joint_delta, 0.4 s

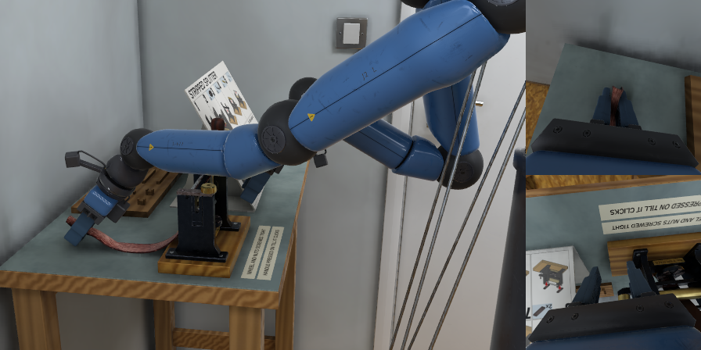R joints 4 -21 141 1 -90 -2, 387 -232 81, 50 -2 -87, 3 100 0, 47. L joints -34 47 35 -22 -49 -143, 714 -136 23, 61 -7 -79, -11 -99 1, 15. Torso joints 695. Base. Camera 361 943 514, 0 -95 -32, -100 0 1

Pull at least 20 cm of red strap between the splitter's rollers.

L500498504501498499540 B500500500
